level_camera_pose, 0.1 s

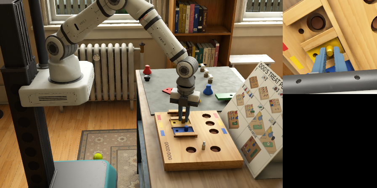R 174 684 1139, 0 100 0, 95 0 -32, 15. Base. Camera 751, 0 45 89, 100 0 0
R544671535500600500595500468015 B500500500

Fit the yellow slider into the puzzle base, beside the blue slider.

R544671535500600500595500468025
